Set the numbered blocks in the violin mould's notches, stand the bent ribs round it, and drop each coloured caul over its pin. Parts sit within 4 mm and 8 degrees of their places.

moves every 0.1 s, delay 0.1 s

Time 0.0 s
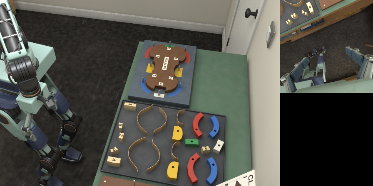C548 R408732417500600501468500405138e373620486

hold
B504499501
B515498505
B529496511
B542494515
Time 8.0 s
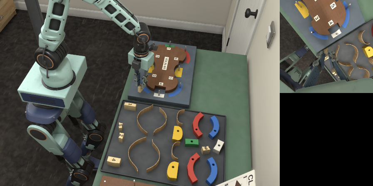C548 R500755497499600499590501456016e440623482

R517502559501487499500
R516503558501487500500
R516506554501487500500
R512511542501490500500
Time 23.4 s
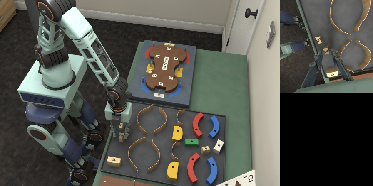C548 R477773434500600500598500481034e434627453

R500507500
R500503500
hold
hold
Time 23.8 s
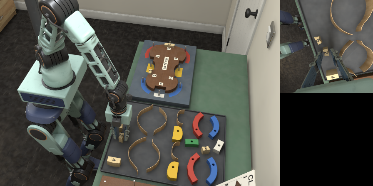C548 R477776434500600500598500482034e436629451

R500500500500500500474
hold
R500501500
hold
hold
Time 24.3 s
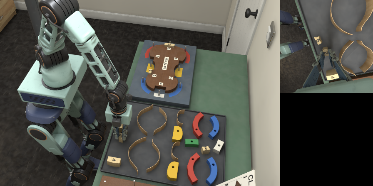C548 R477776434500600500598500482018e436629451

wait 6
R499501500
hold
hold
R499493500
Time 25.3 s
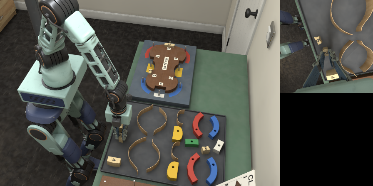C548 R477776434500600500598500482017e436629451

R500482502
R503464508
R505454518
R510461537
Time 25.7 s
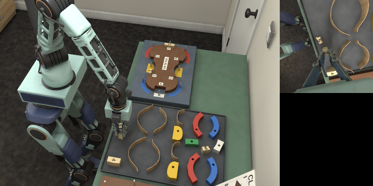C548 R477768435500600500598500482017e431625457

R516476553
R520488562
R520496563
R520499564
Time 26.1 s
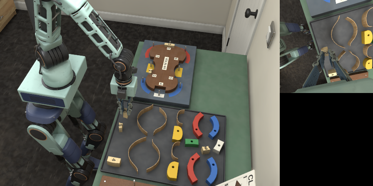C548 R483755455499600499598500482017e426620472

R520500564501501499500
R520501565
R519501563
R520500564
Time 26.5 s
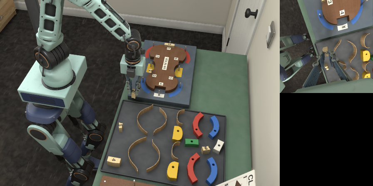C548 R492755486500600499598500481017e434621478

R520500565
R520500565
R520500564
R519500562
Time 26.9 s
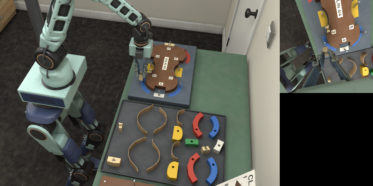C548 R500755515499600499598500481017e446625484

R519501562
R519503562
R518505559
R514511546
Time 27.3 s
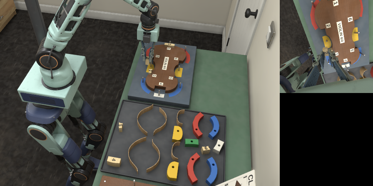C548 R509756542499600499598501481017e460634496

R509515530
R505514514
R502509503
R501504499
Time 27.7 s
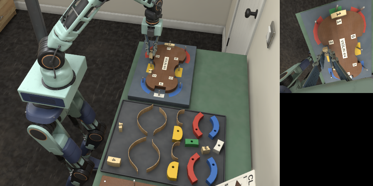C548 R512762553499600499598501481017e465638501

R500501499
hold
hold
R500501500
R500503500
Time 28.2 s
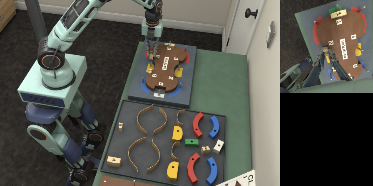C548 R512763553500600500598500481017e465639501

R500505499
R500505499
R500505500
R500505501
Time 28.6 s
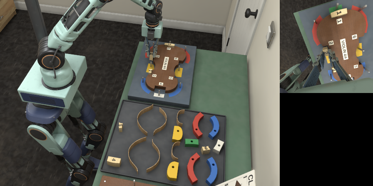C548 R512764553500600500598500481017e466639501

R501505501
R502505500
R502505500
R501505501
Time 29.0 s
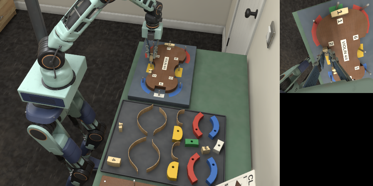C548 R512767553500600499598500481017e467641502

R501505501
R501505501
R500504501
R500502500
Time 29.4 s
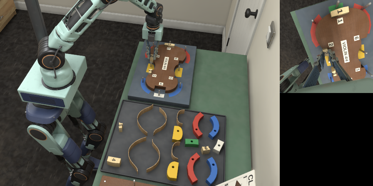C548 R513769553500600499598500481017e469642502

R500501500501500500510
R500501500501500500509
hold
hold
